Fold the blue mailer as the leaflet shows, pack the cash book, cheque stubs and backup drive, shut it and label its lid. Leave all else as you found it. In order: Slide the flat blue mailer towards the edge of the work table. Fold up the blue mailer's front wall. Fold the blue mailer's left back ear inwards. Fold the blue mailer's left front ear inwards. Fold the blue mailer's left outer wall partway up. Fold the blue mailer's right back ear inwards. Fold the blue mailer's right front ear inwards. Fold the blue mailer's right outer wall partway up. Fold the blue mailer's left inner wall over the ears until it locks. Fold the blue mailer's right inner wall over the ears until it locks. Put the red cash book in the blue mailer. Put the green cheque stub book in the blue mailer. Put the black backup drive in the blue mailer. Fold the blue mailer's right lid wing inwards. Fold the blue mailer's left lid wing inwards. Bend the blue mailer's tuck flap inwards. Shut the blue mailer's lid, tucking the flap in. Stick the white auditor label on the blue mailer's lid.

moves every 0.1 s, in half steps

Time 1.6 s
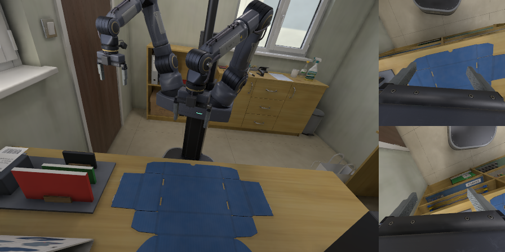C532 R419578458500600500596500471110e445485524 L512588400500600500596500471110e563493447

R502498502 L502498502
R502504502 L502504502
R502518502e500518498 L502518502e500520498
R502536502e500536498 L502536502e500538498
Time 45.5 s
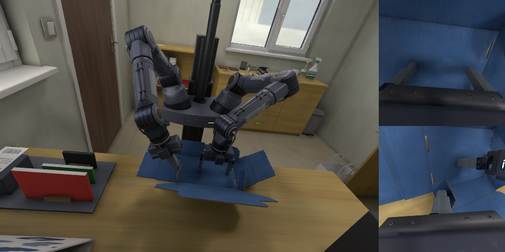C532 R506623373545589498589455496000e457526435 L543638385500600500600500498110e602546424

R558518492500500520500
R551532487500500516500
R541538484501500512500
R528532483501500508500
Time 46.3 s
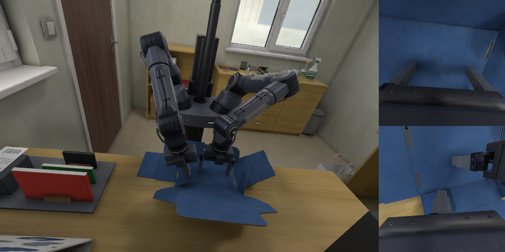C532 R515628371536593499593464496000e471528430 L543638385500600500600500498110e602546424

R469438515499500490500
R475430511499500492500
R482426506
R486424503500500496500
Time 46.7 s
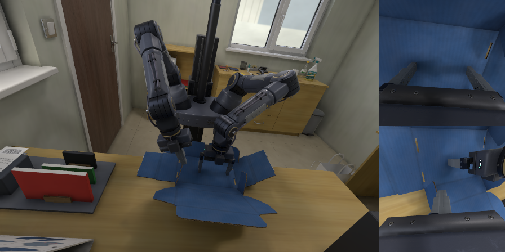C532 R510613373540592498592460496000e465521437 L543638385500600500600500498110e602546424

R483430510499500494500
R466468544501500488500
R452510581500498482500
R443526598500498478500
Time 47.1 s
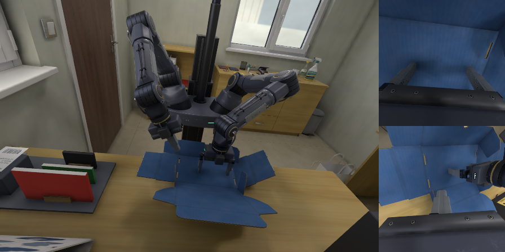C532 R502609384549587498587451497000e456515446 L543638385500600500600500498110e602546424

R444526600500500476500
R444528602500500476500
R446530602500500478500
R456536601500500482500
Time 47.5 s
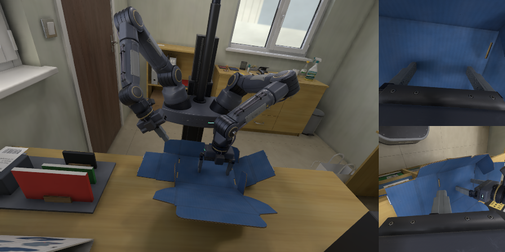C532 R490615406563577497577437496000e441513459 L543638385500600500600500498110e602546424

R468542602501500488500
R486540586499498494500
R499534566
R502522540
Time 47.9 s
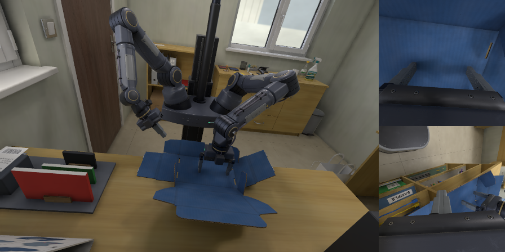C532 R487623423567574497574433497000e434514465 L543638385500600500600500498110e602546424

hold
hold
hold
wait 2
R500500500
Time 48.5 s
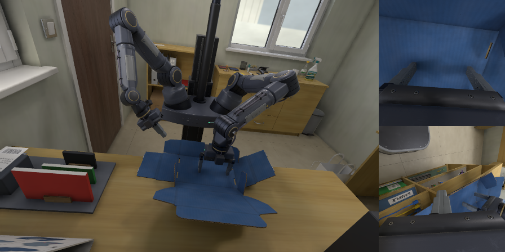C532 R487624423567575497574433497000e433515466 L543638385500600500600500498110e602546424

R500502500
hold
hold
hold
R508510501
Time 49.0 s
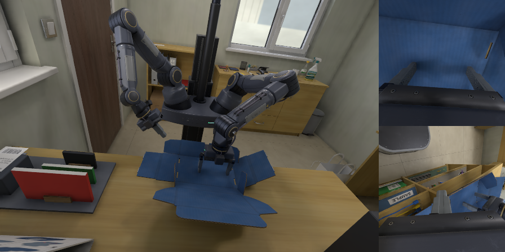C532 R487624423567575497575433497000e433515465 L543638385500600500600500498110e602546424

R516522500
R524532500
R526540499
R524538500
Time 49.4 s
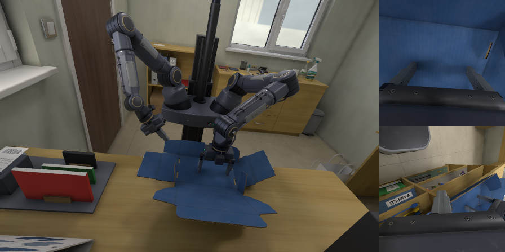C532 R490629423567575497574433497000e431520460 L543638385500600500600500498110e602546424

R520530496
R510514481
R498500462
R493488448500500502500
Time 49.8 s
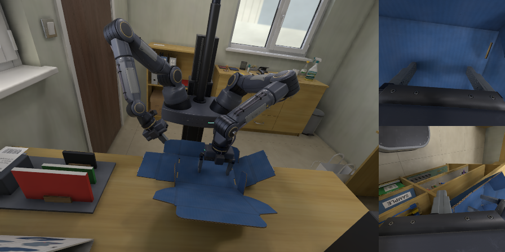C532 R493635419567575497574433497000e431524454 L543638385500600500600500498110e602546424

R494480440500500504500
R504474439501500510500
R514472442500500516500
R529472451500500520500
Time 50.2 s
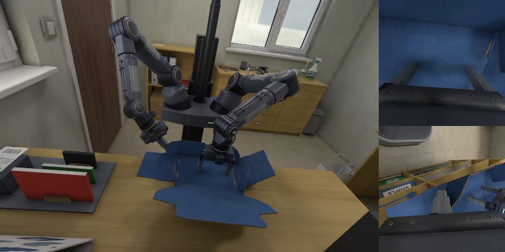C532 R494630406561579498579439497000e439521450 L543638385500600500600500498110e602546424

R542474462500502520500
R556480474500502520500
R561488488500500522500
R564500498500500522500
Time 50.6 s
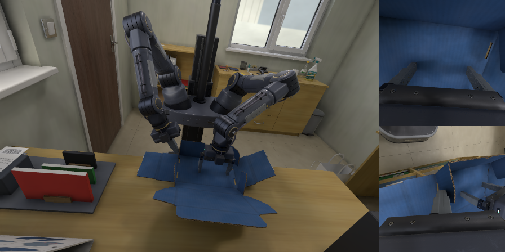C532 R505626400548588498588452496000e455515447 L543638385500600500600500498110e602546424

R561512508500500522500
R554526519500500520500
R549530527499500514500
R535528529501500508500
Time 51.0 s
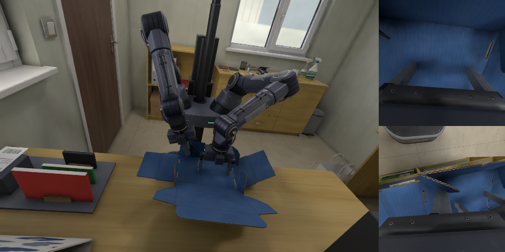C532 R517630403535594498593465496000e470513443 L543638385500600500600500498110e602546424

R518516520
R498498500
R482480484500500496500
R469460475499500492500
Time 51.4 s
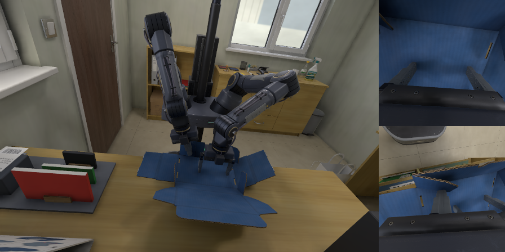C532 R517630403535594498594465496000e471512443 L543638385500600500600500498110e602546424

R466446479499500492500
R473434487499500492500
R481428496501500494500
R484424498500500496500
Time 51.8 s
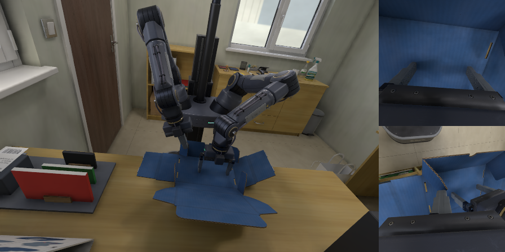C532 R511617400540592498592460496000e464508451 L543638385500600500600500498110e602546424

R482430502497502494500
R476462520483510492500
R468496541467518489500
R467508548463520488500
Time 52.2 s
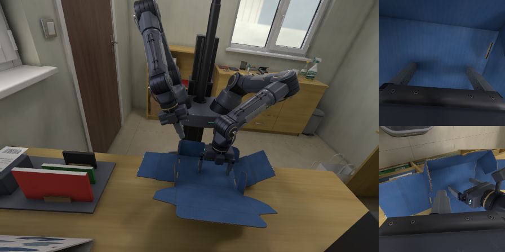C532 R506609404545588484589454495000e457502465 L543638385500600500600500498110e602546424

R468508543467518489500
R473508535471516493500
R477510528480512496500
R478514522486508497500
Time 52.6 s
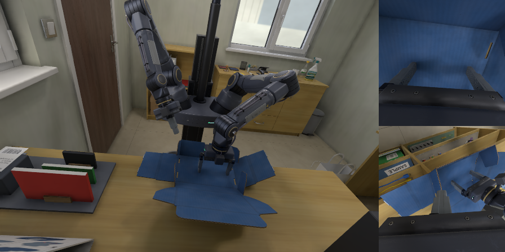C532 R500610412546579460585448495000e445503475 L543638385500600500600500498110e602546424

R482516520488506497500
R484514518487506495500
R483512516487508495500
R477524512488508497500
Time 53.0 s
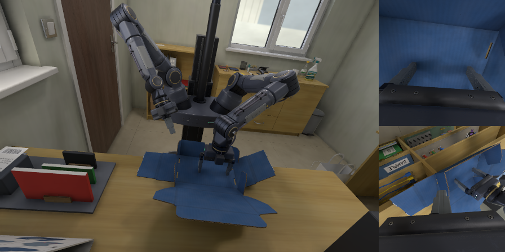C532 R496614416546574451584445496000e428513479 L543638385500600500600500498110e602546424

R469552509490504497500
R466568505
R472562503
R484542502
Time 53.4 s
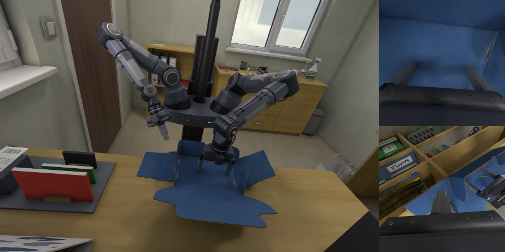C532 R490624417546571447583444497000e412533479 L543638385500600500600500498110e602546424

R494520503
hold
hold
R502498502500502500500
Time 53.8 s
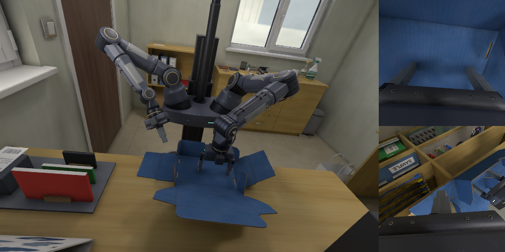C532 R488628418546571447583444497000e410536478 L543638385500600500600500498110e602546424

hold
hold
R502512498
R506526495
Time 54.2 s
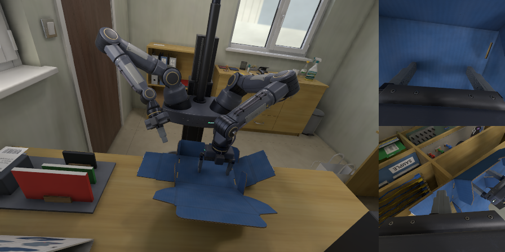C532 R488629418546571446583444496000e409537478 L543638385500600500600500498110e602546424

R509538493
R509546491
R511548489
R511546487
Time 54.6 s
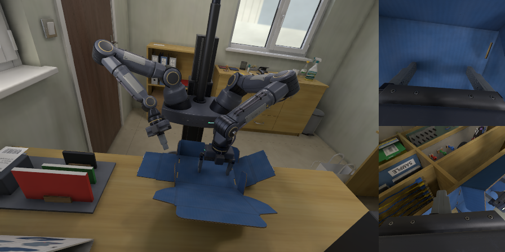C532 R490639415546571446583444496000e406550471 L543638385500600500600500498110e602546424

R507528473
R506508463
R501482470
R496462484
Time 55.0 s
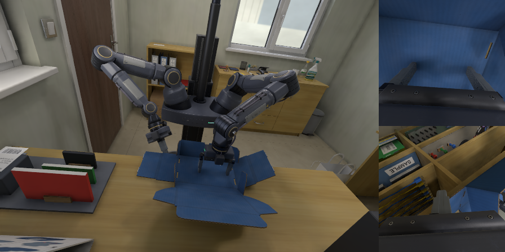C532 R491641409546571447583444496000e408552466 L543638385500600500600500499110e602546424

R499452492506496501500
R506450495512492501500
R518450496514490503500
R528454497515490505500
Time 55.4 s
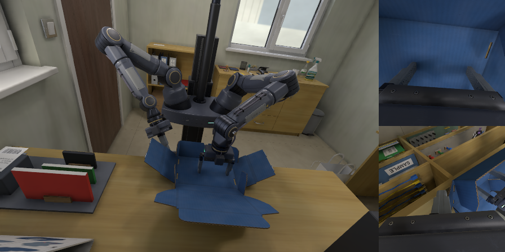C532 R492633408548575453583445496000e419531463 L543638385500600500600500500110e602546424

R534462497513492509500
R538472496511494511500
R536480498509494511500
R530484499507496509500
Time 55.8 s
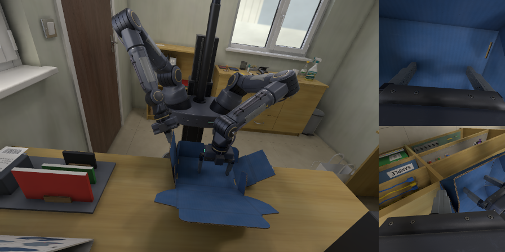C532 R500627408544583465587452496000e442513458 L543638385500600499600500500110e602546424

R508492503502500502500
R485500508495504494500
R472496523491504489500
R474484545491504489500
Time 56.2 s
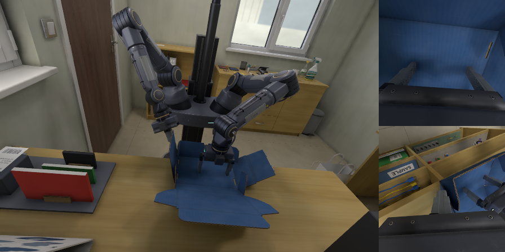C532 R498626409545581462586450496000e436515461 L543638385500600499600500500109e602546424

R483466550493504491500
R492446539
R500434524
R506426516500498502500
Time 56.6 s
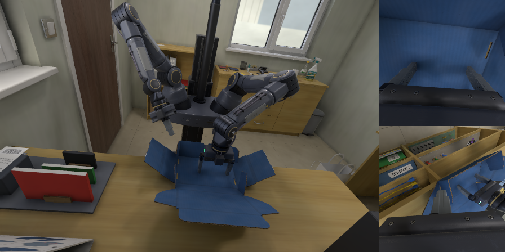C532 R496615418548578459584446496000e435508478 L543638385500600499600500500109e602546424

R510438503499478506540
R515460484493444515540
R513478473492420521540
R511482469490408525540
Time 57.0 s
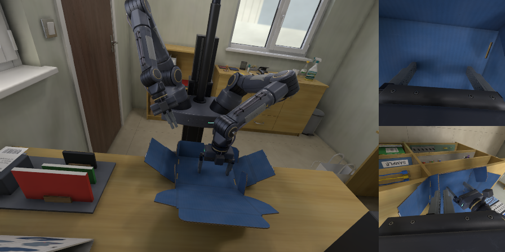C532 R498605415552581474585455528013e445501480 L543638385500600499600500500109e602546424

R511480469490402525540
R509480469490402525540
R507482467490404525540
R506482461488404525540
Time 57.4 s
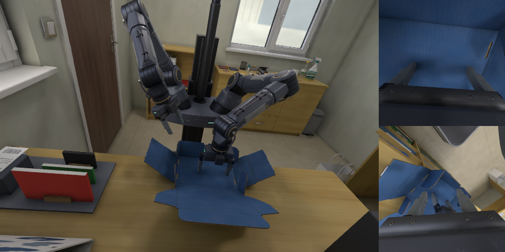C532 R500601408543590504549473583071e445507465 L543638385500600499600500500109e602546424

R507488447490410525539
R506502423492430519500
R506516401495452513500
R505528393497478506500
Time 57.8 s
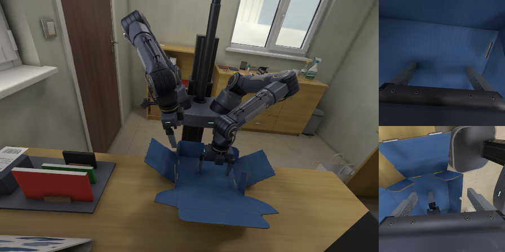C532 R501601395526595517505482598110e452517446 L543638385500600499600500500109e602546424

R506532397
R503530411
R502522438
R503508472
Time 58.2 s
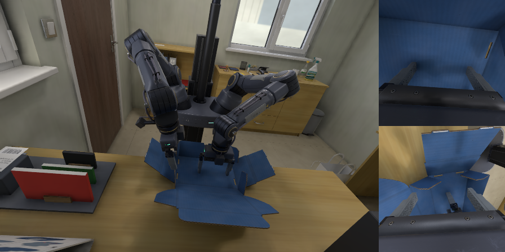C532 R501608373523596518499482598110e458530432 L543638385500600499600500500109e602546424

hold
R500498500
hold
R500502498500500500500
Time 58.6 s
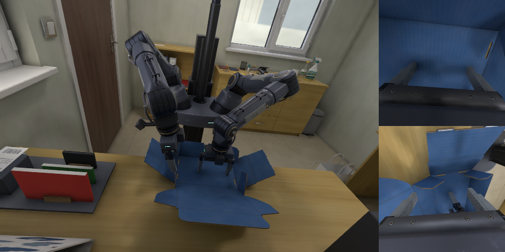C532 R501608372523596517500483598110e459530431 L543638385500600499600500500109e602546424

R501504494500496500500
R503510492
R504522496500496500500
R502532502
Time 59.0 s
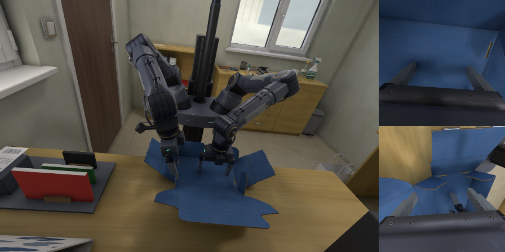C532 R502611370522596518497482598110e460533430 L543638385500600499600500500109e602546424

R501536506
R499528512
R501516530
R502502544498502500500
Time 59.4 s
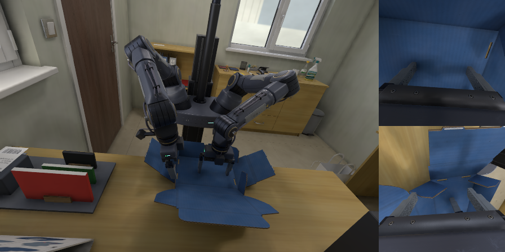C532 R502617373522596518497482598110e458533430 L543638385500600499600500500109e602546424

R503496548496502500500
R501500552
R501504552
R501506554508498501500
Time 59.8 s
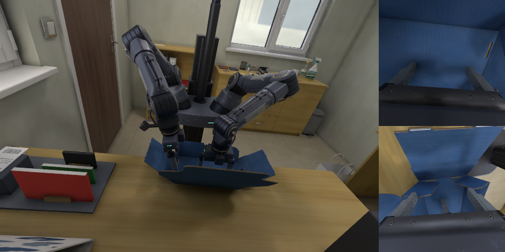C532 R502616383522596515498485599110e454526436 L543638385500600499600500500109e602546424

R502508556516496500500
R501512548
R501516528494502501500
R501516510484504500477
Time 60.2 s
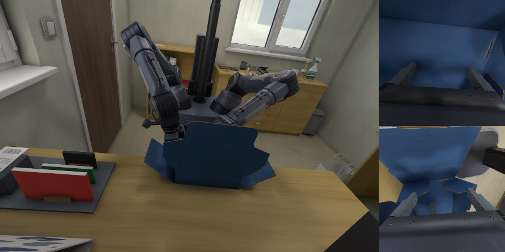C532 R502618392522596518497483598110e453523439 L543638385500600499600500500109e602546424

R500514498490504501500
R501512490498502500460
R507514485500500500460
R508518483500500500460
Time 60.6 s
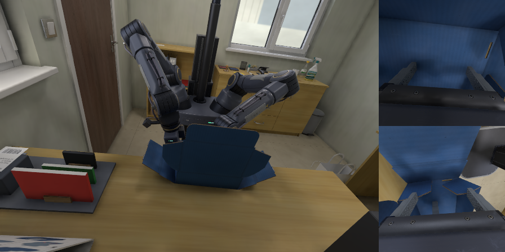C532 R503619390523597511498489599108e452522440 L543638385500600499600500500109e602546424

R509522485498502502460
R505526489496502502460
R501528494496502502500
R500528496494502503460 L505506506
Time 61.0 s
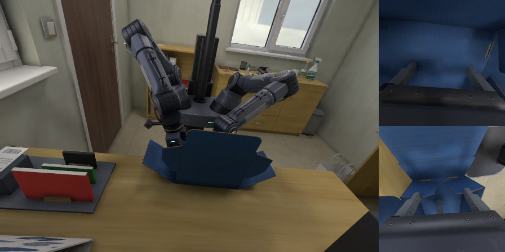C532 R504619387523597506500494600089e453522440 L543638385500600499600500500109e602546424

R500524502492502503460 L505480506e511494505
R498520504492502503462 L506440501e513476513
R499514506492502501500 L502400498e512456521
R499510506494502501500 L508384497500502504460e517448528
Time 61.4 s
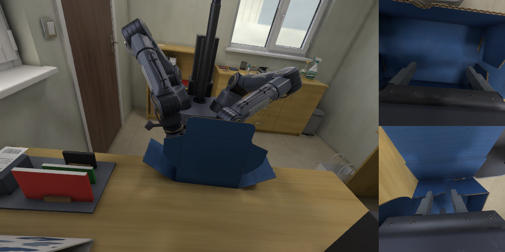C532 R504622386523597499501501600036e453521441 L544626384500600500600500499110e604541427

L524386500499500510460e536452537
L549402503500500518460e563462546
L575424507501500528500e592476557
L593442509501500534460e609490568
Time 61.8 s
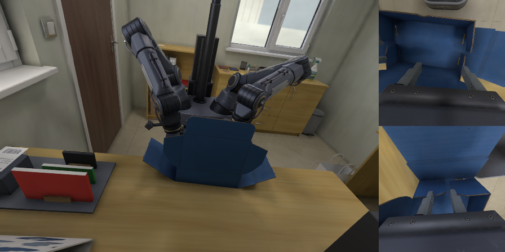C532 R504622386523597497502502600036e453521441 L553605385487599500599513498080e617532437

L602448512502500538460e608502574
R499508506502500502500 L600448512502500538460e596510575
L600448512502500538460e586520572
L599456508500500536460e572528561
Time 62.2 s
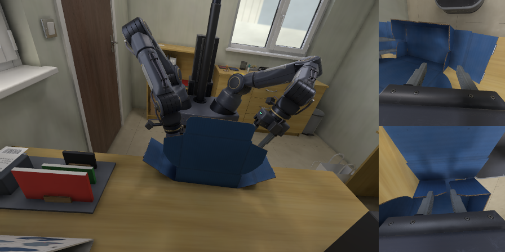C532 R504622387523597497502502600036e453520441 L575594387460591501591540499057e639533454

L602474500501500532460e559538544
L600502490500500524460e542546522
L592538477501500512470e528554499
L579570470e516560482
